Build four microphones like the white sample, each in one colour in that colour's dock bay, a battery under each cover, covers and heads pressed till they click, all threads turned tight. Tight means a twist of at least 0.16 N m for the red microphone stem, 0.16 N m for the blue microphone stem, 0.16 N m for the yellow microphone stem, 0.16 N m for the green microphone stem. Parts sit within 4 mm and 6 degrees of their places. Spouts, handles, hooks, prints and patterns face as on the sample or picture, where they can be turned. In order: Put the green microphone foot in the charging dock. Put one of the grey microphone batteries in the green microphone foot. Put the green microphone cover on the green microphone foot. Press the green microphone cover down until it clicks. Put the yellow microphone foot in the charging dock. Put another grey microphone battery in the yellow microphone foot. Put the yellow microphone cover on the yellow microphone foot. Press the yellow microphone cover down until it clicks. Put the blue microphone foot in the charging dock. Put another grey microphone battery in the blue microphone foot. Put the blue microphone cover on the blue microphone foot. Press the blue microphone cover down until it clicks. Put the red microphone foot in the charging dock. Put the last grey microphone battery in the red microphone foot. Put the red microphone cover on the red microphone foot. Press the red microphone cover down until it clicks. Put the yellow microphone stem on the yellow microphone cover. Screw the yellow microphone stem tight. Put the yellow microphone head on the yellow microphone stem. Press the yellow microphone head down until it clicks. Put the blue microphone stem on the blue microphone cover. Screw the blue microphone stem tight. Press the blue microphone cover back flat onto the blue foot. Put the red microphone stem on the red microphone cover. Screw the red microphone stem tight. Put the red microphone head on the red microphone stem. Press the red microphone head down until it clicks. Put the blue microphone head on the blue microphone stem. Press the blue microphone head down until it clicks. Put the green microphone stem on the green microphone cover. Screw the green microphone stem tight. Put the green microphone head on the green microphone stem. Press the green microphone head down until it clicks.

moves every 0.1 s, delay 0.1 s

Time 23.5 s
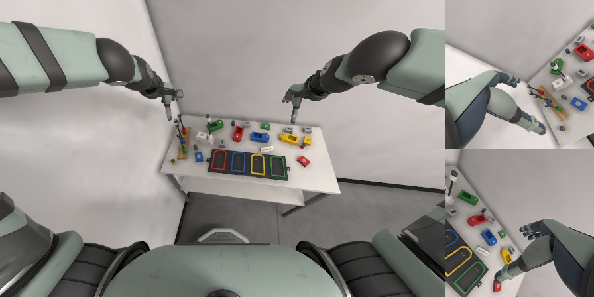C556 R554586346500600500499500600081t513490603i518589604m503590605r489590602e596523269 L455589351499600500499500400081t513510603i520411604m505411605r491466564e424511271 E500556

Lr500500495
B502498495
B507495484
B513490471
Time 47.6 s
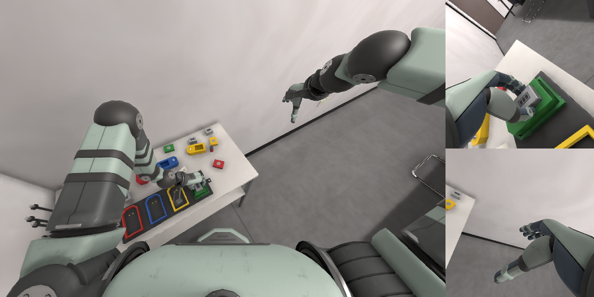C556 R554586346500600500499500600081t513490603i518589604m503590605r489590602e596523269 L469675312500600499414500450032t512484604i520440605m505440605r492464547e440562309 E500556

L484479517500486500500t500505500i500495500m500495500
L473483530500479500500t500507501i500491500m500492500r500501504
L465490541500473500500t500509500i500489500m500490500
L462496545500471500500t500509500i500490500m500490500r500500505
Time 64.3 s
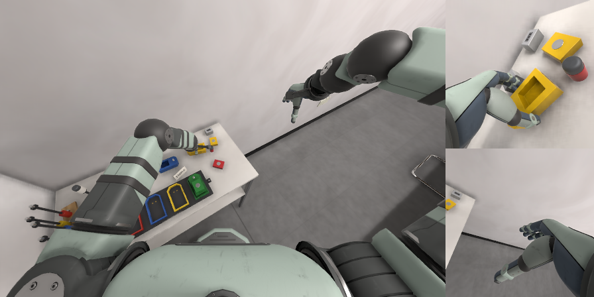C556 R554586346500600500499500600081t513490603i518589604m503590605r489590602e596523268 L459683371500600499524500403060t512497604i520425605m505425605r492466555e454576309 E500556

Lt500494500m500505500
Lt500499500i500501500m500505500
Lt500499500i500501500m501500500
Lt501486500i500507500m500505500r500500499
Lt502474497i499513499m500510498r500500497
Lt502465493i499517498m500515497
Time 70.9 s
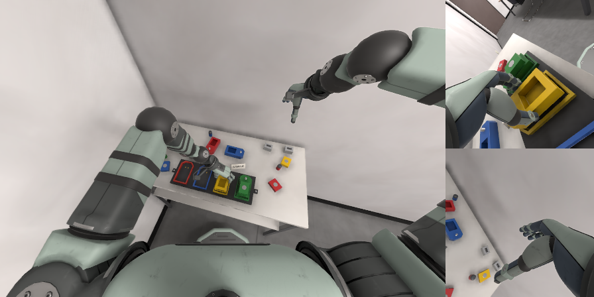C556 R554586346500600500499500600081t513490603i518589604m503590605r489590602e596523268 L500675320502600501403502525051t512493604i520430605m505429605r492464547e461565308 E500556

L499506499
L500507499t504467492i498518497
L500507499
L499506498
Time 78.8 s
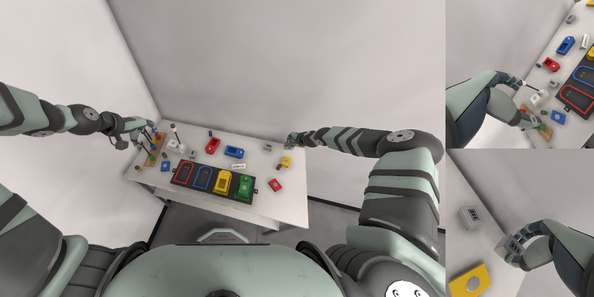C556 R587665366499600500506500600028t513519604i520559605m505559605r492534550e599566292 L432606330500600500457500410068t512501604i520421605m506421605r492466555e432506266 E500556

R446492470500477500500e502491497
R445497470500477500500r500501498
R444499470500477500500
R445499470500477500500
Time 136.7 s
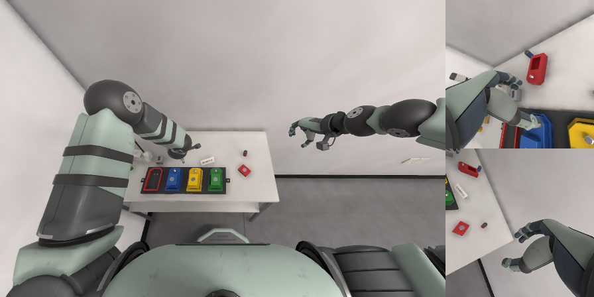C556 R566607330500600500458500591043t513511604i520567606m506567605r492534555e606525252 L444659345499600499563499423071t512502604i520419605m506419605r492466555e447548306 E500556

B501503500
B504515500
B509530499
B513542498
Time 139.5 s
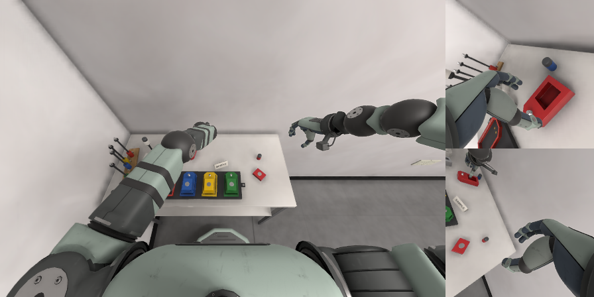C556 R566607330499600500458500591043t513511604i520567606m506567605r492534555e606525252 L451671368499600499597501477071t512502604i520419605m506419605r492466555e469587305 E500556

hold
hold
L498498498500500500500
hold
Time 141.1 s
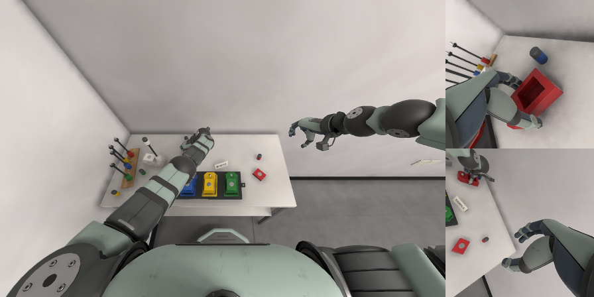C556 R566607330499600500458500591043t513511604i520567606m506567605r492534555e606525252 L451683369499600500598501482071t512502604i520419605m506419605r492466555e467605299 E500556

hold
hold
L497498497
hold
L498498497
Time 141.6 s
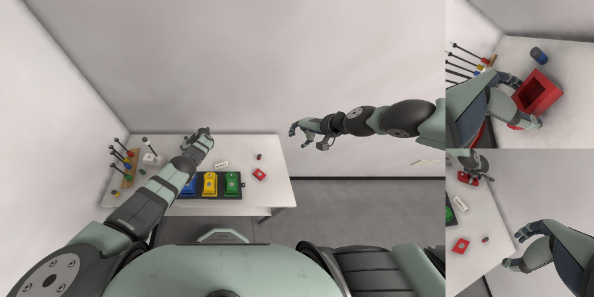C556 R566607330499600500458500591043t513511604i520567606m506567605r492534555e606525252 L451683369499600500598501482071t512502604i520419605m506419605r492466555e467605299 E500556

hold
hold
L500499497t500497500i500503500m500503500
L501499498t500495500i500505500m500505500
Lt500495500i500505500
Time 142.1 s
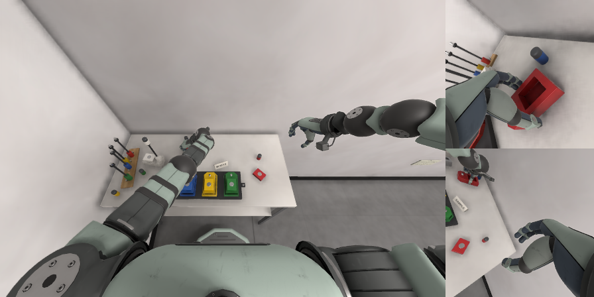C556 R566607330499600500458500591043t513511604i520567606m506567605r492534555e606525252 L451683369499600500598501482068t512501604i520420605m505420605r492466555e467605299 E500556

Lt500495500i500505500m500505500
L499499497499500499500t500495500i500506500m500505500
Lt500495500m500505500
L498498498500500500500t500495500i500505500m500505500
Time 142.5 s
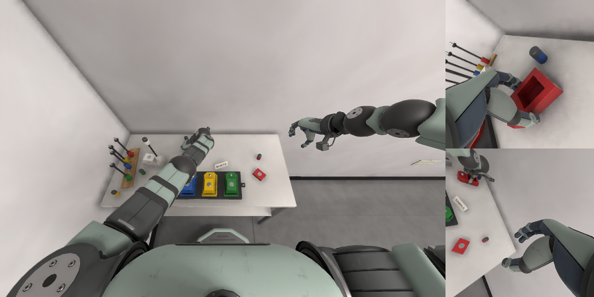C556 R566607330499600500458500591043t513511604i520567606m506567605r492534555e606525252 L451683369500600499598500482056t513495604i520427605m505426605r492466555e467605299 E500556

Lt500501500i499500500m500505500
Lt501489500i499505500m500505499r500500499
Lt501476497i499511499m500509498r500500498
Lt502465493i499516498m499514496
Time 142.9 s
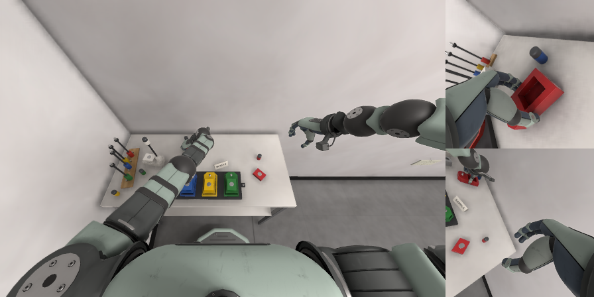C556 R566607330499600500458500591043t513511604i520567606m506567605r492534555e606525252 L451683369499600499598501482053t513494605i520429605m505429605r492466555e466605299 E500556

Lt502467493r500500498
Lt502467493i499518498m499516497r500500498
L499496497r500500498
L498488496r500500498e504493503
L496480495e507483506
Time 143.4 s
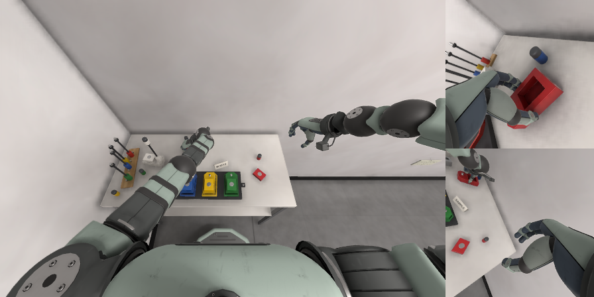C556 R566607330499600500458500591043t513511604i520567606m506567605r492534555e606525252 L451683369499600499598501482051t512493605i520429605m505429605r492466552e467605299 E500556

L492480490501500500500t503467492m500516496r500500498e504471511
L490484484500501500500e498461516
L492487480499502500500
L494488480499502500500r500499498
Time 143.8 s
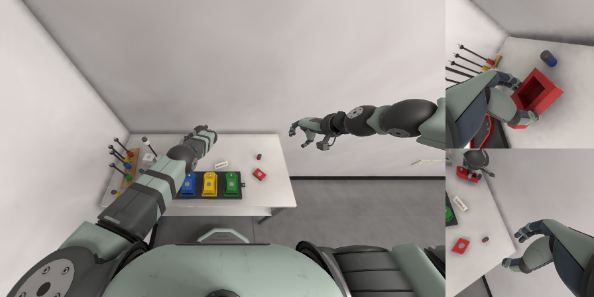C556 R566607330499600500458500591043t513511604i520567606m506567605r492534555e606525252 L449676366499600499598501481051t512492605i520429605m505429605r492466550e468593303 E500556

L494489481500502500500
L492489480500503500500e478474509
L489489474500509500500e467469508
L486489468499515500500r500499499e463465505
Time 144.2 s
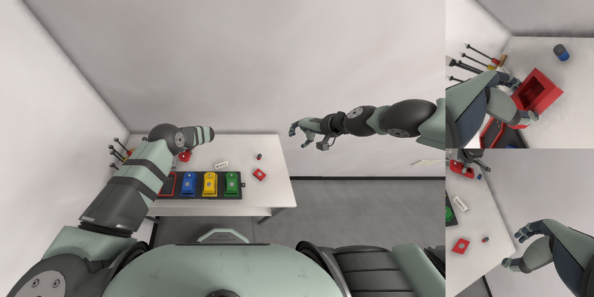C556 R566607330499600500458500591043t513511604i520567606m506567605r492534555e606525252 L448672359499600499597501477051t513492605i520429605m505429605r492465548e460577308 E500556

L484489465499518500500e461469502
L483489464500525500500e459470498
L483490463500534499500e461471495
L485492465499540499500e463473492
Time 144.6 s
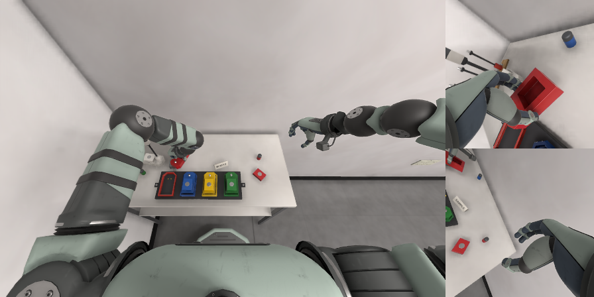C556 R566607330499600500458500591043t513511604i520567606m506567605r492534555e606525252 L442667346499600499588500452051t513492604i520429605m505429605r492464547e443564309 E500556

L487495469499541500500e461477489
L488496475500539500500e460482487
L489498479499537500500
L490499482499536500500
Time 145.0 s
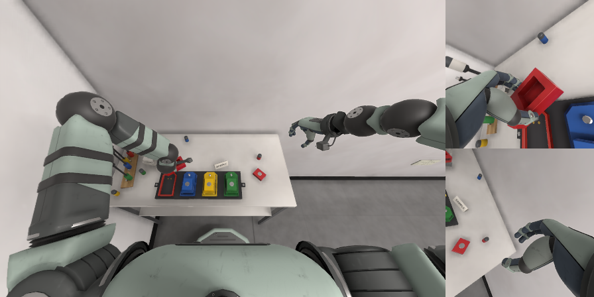C556 R566607330499600500458500591043t513511604i520567606m506567605r492534555e606525252 L437665334500600499548499412051t513492604i520429605m505429605r492464547e428553305 E500556

L492500484500535500500
L492499486500535499500
L493499488501537499500e463503479
L493499489502539500500e463508478
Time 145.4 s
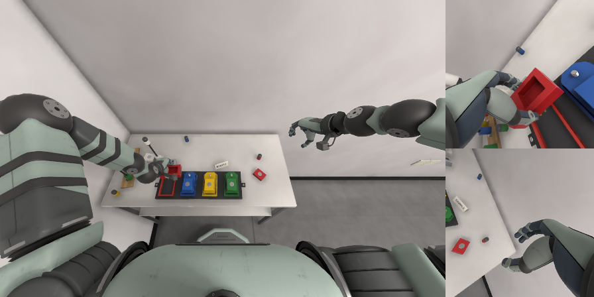C556 R566607330500600500458500591043t513511604i520567606m506567605r492534555e606525252 L434665327499600498501498400051t513492604i520429605m505429605r492464547e411550298 E500556

L493501489502541500500e473509483
L494504489501542500500e485508491
L496507488500542500500e495509499
L498509488499542500500
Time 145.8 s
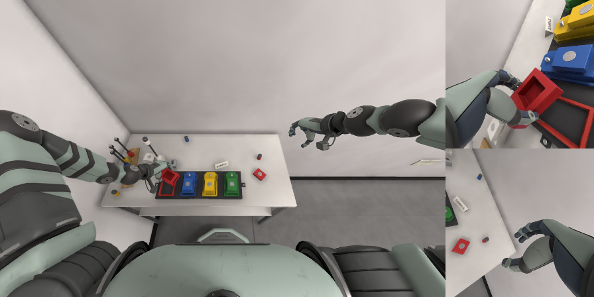C556 R566606330500600500458500591043t513511604i520567606m506567605r492534555e607525253 L431666323500600501447500415051t513492604i520429605m505429605r492464547e400553291 E500556

L498510490499542500500
L498510491499540500500
L499508493499535500500
L499507495499529500500
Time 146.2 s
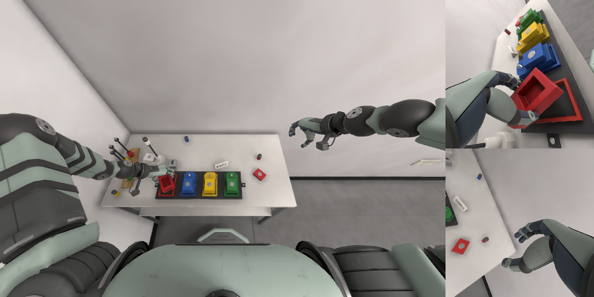C556 R566607330500600500458500591043t513511604i520567606m506567605r492534555e606525253 L430671319500600500409500459051t513492604i520429605m505429605r492464547e402557294 E500556

L499506497499525500500
L499506497500523500500
L500503498500515500500
L500500498500506501500
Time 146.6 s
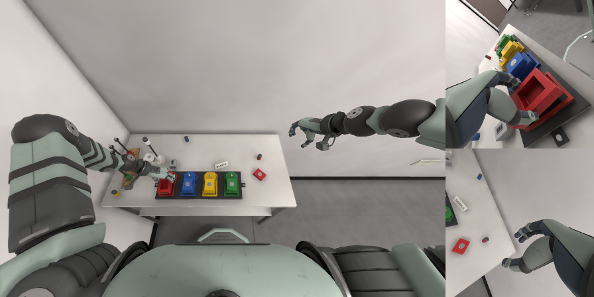C556 R566607330500600500458500591043t513511604i520567606m506567605r492534555e606525252 L430674318500600499400500496051t513492604i520429605m505429605r492464547e408562299 E500556

hold
L500499499500500500500
hold
hold
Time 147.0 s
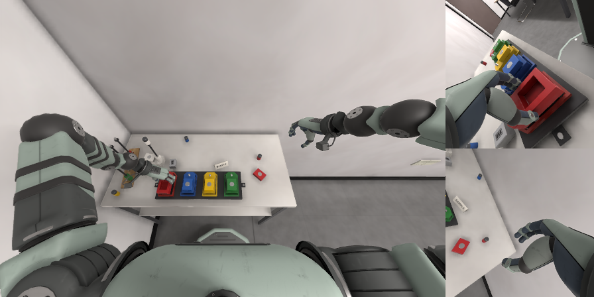C556 R566607330500600500458500591043t513511604i520567606m506567605r492534555e606525252 L429674318500600499400500502051t513492604i520429605m505429605r492464547e409563300 E500556

hold
hold
L501499499
L502499500
hold
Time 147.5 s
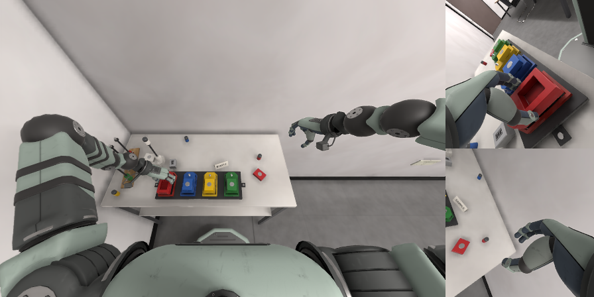C556 R566607330500600500458500591043t513511604i520567606m506567605r492534555e606525252 L430675318500600499400500502051t513492604i520429605m505429605r492464547e409563300 E500556

hold
hold
L501501499501499498500
L501502500502498497500
L500504500502498497500
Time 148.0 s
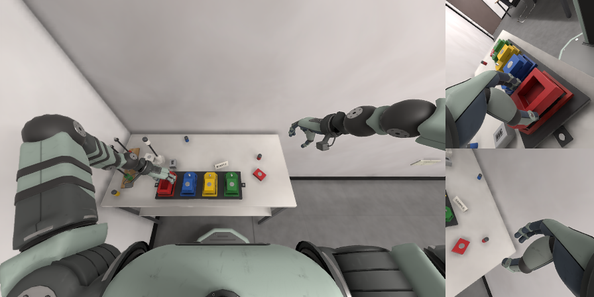C556 R566607330500600500458500591043t513511604i520567606m506567605r492534555e606525252 L430675318501600499400501501051t513492604i520429605m505429605r492464547e409564300 E500556

L499505500
L500507499
L500507499
L501507499
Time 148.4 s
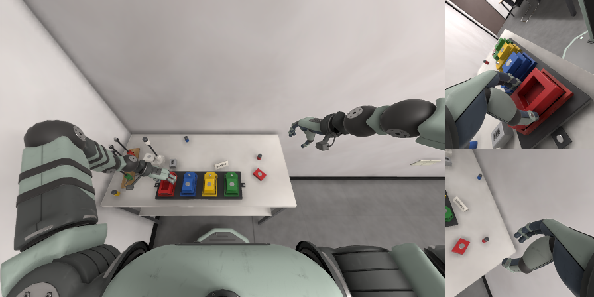C556 R566607330500600500458500591043t513511604i520567606m506567605r492534555e607525252 L430678318504600501400504500051t513492604i520429605m505429605r492464547e407567299 E500556

L500506499
L500503499
hold
hold
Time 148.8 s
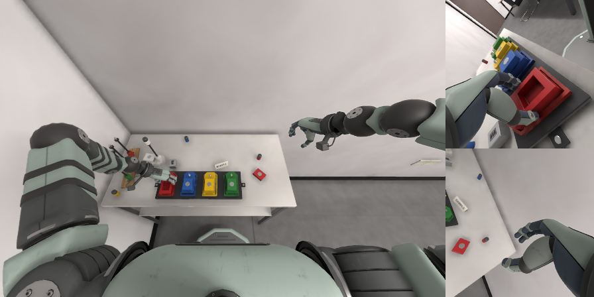C556 R566607330500600500458500591043t513511604i520567606m506567605r492534555e606525253 L430680319503600501400503500051t513493604i520429605m505429605r492464547e407569300 E500556

Lt502475496i499513499m500512498
L500501499t500491500i499505500m500504500
L500500499t500501500i500499500m500499500
L500497499
L499490499500497500500i500499500m500499500
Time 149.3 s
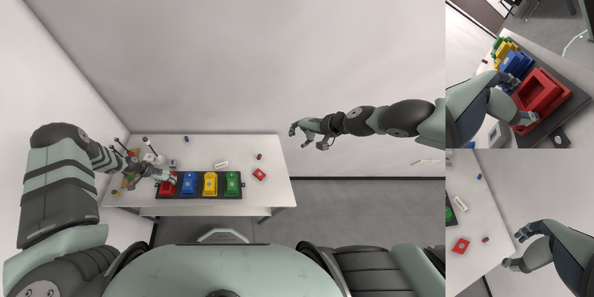C556 R566607331500600500458500591043t513511604i520567606m506567605r492534555e606525253 L430679319503600501400503500053t513494604i520429605m506429606r492464547e407569300 E500556

L499483501500492500500t500500499i500499500m500499500
L500480506500480500500t500502500i500497500m500497500
L501480512500470500500t500507500i500494500m500494500r500501502
L501484519500463501500t500508500i500492500m500492500r500501504
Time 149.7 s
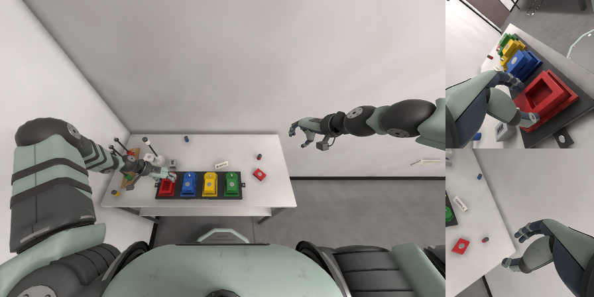C556 R566607330500600500458500591043t513511604i520567606m506567605r492534555e606525252 L430674320503600501401503486056t513495604i520427605m506427606r492464547e405563298 E500556

L500488524499461501500t500504500i500495500m500495500r500501504
L500491527499460500500i500499500m500499500r500501505
L501493528500459500500r500501504
L501496528500459501500r500501504e503496501
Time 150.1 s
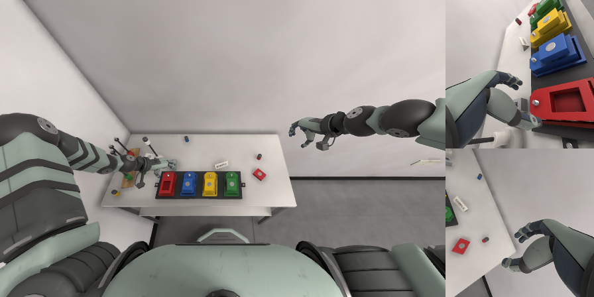C556 R566607330500600500458500591043t513511604i520567606m506567605r492534555e606525253 L431669330501600501423501437069t513501604i520420605m506420606r492466551e402557294 E500556

L501497528500459501500
L501500528500460500500
L501503526500462500500
L500507520500467500500
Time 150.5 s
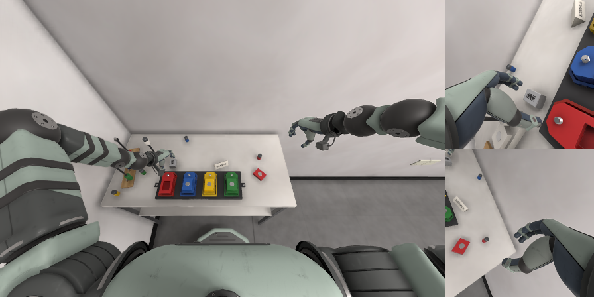C556 R566607330500600500458500591043t513511604i520567606m506567605r492534555e606525253 L431668341500600500470500405068t513501604i520421605m506421606r492467555e405556296 E500556

L500509512500474500500
L500506504500485500500
L500502500
hold
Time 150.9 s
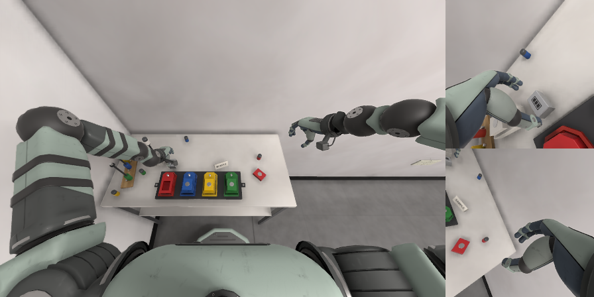C556 R566607330500600500458500591043t513511604i520567606m506567605r492534555e606525252 L431671347500600500506500400068t513501604i520421605m506421606r492467555e411559300 E500556

hold
L499509499500501500500t500496501i500501500m500501500
L499519499t500497501i499500500m499500500
L499524499500501500500t500489501i499504501m500504500r500500499
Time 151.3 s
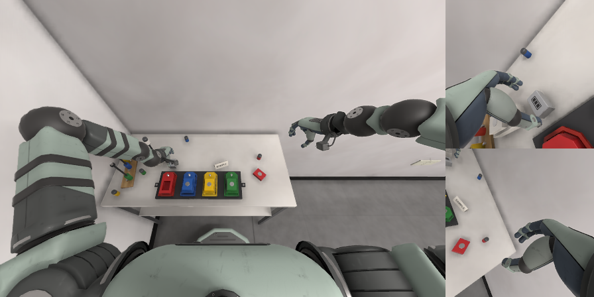C556 R566607330500600500458500591043t513511604i520567606m506567605r492534555e606525253 L431672347500600500507500400067t513501604i520421605m506421606r492467555e412560301 E500556

L499522499t500499500i500501500m500501500r500499500
L499514499t500498500i500502500m500502500
Lt501487499i500508500m500508499r500500499
Lt500502500i500500499m500501500r500500501
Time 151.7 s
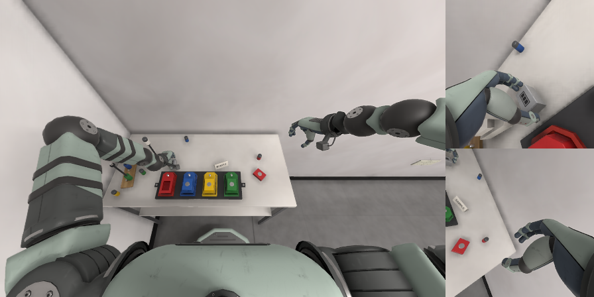C556 R566607330500600500458500591043t513511604i520567606m506567605r492534555e606525252 L430681347500600499506499400060t513495605i520423606m505423606r492466555e413567303 E500556

Li500499500
L500499499r500500501
Lt500501499i500502500m500503500
Li500504500m500505500
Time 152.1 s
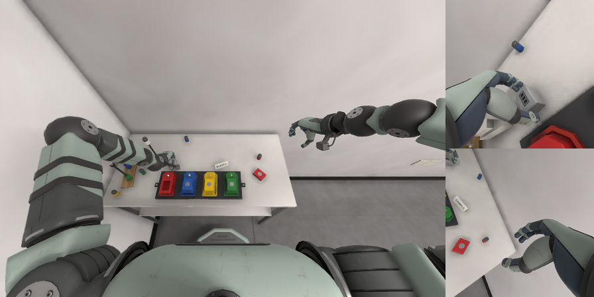C556 R566607330500600500458500591043t513511604i520567606m506567605r492534555e606525252 L430681347500600500506500400059t513496605i520424606m505425606r492466556e413568303 E500556

hold
Lt500496500i500504500m500505500
Lt500495500i500504500m500505500
Lt500495500i500504500m500505500
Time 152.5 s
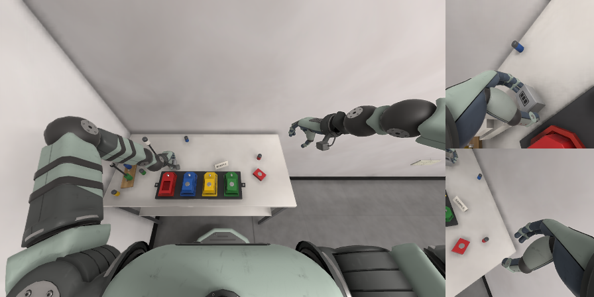C556 R566607330500600500458500591043t513511604i520567606m506567605r492534555e606525252 L431681347500600500506500400053t513494604i520428606m505430606r492466556e413568303 E500556

Lt500495500i500505500m500506500
Lt499500500i500505500m500501500
Li500505500
Lt500496500i500502500m500503499
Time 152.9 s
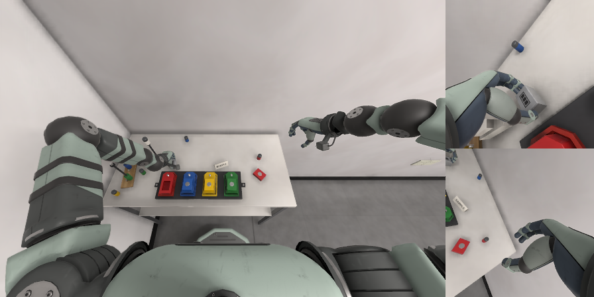C556 R566607330500600500458500591043t513511604i520567606m506567605r492534555e606525252 L431681347500600500506500400045t513491604i520433606m505434606r492466556e413568303 E500556

Lt501484498i500505499m500508497r500500498
Lt502475495i499509498m500512496
L500498499t503472494i499512498m499513496r500500497
L500489499i499513498m499514496
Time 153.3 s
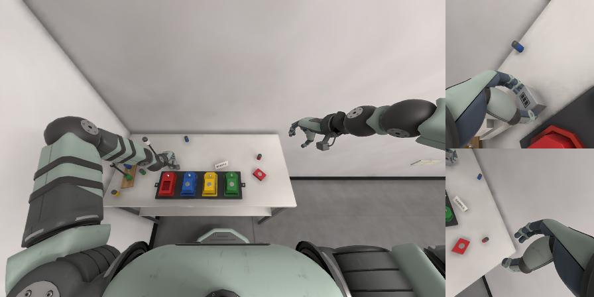C556 R566607330500600500458500591043t513511604i520567606m506567605r492534555e606525252 L431681347500600500506500400042t513489604i520434605m506435605r492466554e413568303 E500556

L500478498500501500500m499515496r500500498
L499465491500502500500r500500498
L499457481500502500500t502473494r500500498
L499462464500502500500e480466479
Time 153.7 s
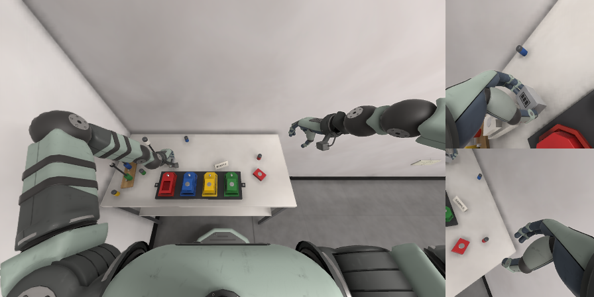C556 R566607330500600500458500591043t513511604i520567606m506567605r492534555e606525252 L431673346500600500504500400042t513489604i520435605m505435605r492466552e412560301 E500556

L499476450500503500500m500513497r500500498
L498492442500503500500
L498503443500503500500
L499513455499502500500r500499498
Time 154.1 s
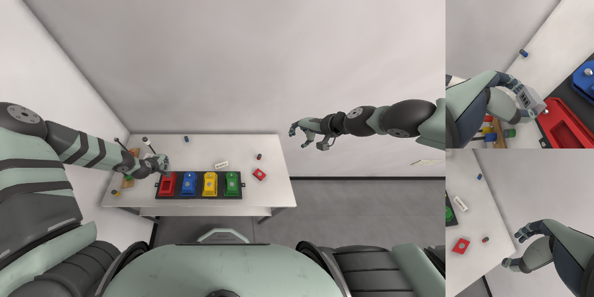C556 R566607330499600500458500591043t513511604i520567606m506567605r492534555e606525253 L430662328500600500501500400042t513489605i520435605m505435605r492466550e402550292 E500556

L499517469499502500500
L499512484
hold
Lr500499499
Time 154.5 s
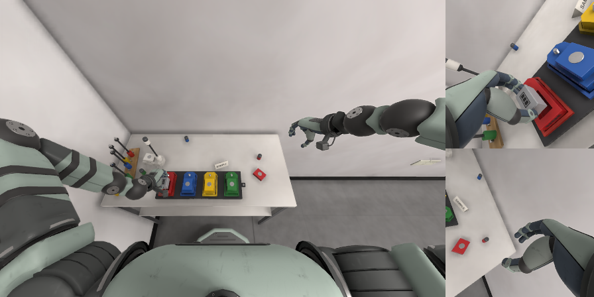C556 R566607331500600500458500591043t513511604i520567606m506567605r492534555e606525253 L430668314500600499498499400042t513489605i520435605m506435606r492465548e397556289 E500556

hold
L500500499
L501503499
L501505498500501501500
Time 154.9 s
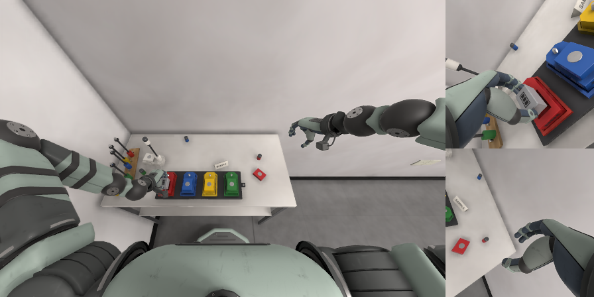C556 R566607330500600500458500591043t513511604i520567606m506567605r492534555e606525253 L430668314500600499498499400042t513489605i520435605m506435606r492464547e396556289 E500556

L500506498
L500506499
L500507499
L500508499
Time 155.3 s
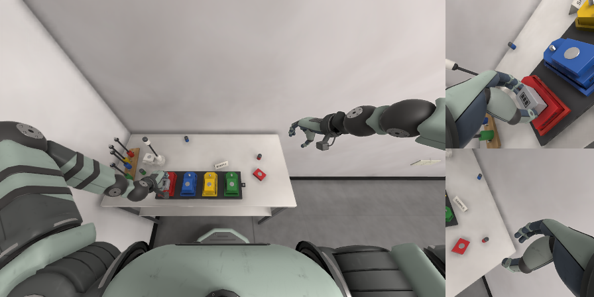C556 R566607330500600500458500591043t513511604i520567606m506567605r492534555e606525253 L430670314499600499497499400042t513489605i520435605m506435606r492464547e397559291 E500556

L500509499
L500510499e500511502
L500510499e500511502
L500509498e501510502
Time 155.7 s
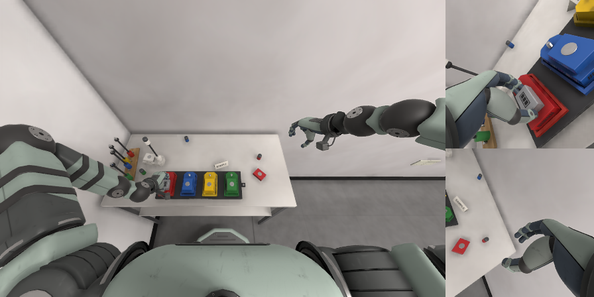C556 R566607330500600500458500591043t513511604i520567606m506567605r492534555e606525253 L430674314499600499497499400042t513489604i520435605m505435605r492464547e397563292 E500556

Le501505502
L499505498
hold
hold
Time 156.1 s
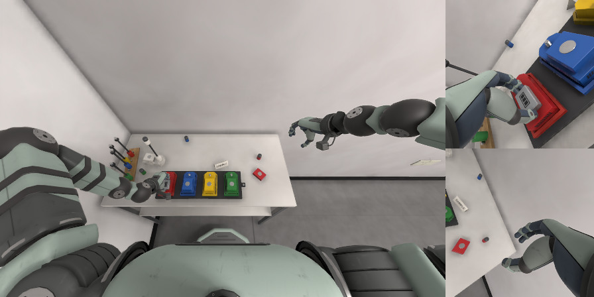C556 R566607331500600500458500591043t513511604i520567606m506567605r492534555e606525253 L430675315499600500498500400041t513489604i520435605m505436605r492464547e397564292 E500556

L499504498t501479496i499509498m500510497
L499502498t500493500i500503500m500504500
L499501498t500501500i500499500m500499500
L500498498
L502490498i500499500m500499500
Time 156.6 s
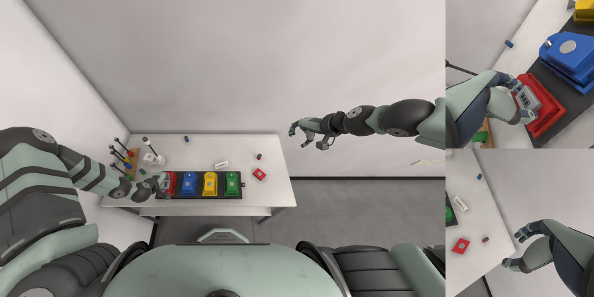C556 R566607331500600500458500591043t513511604i520567606m506567605r492534555e606525253 L430675315499600500498500400044t513491605i520435605m505435605r492464547e397564292 E500556

L507481499500502500500t500501500i500499500m500499500
L525477502500506500500t500502500i500497500m500497500
L545479506500509500500t500505500i500494500m500493500r500501503
L558485509500510500500t500505500i500493500m500492500r500502505
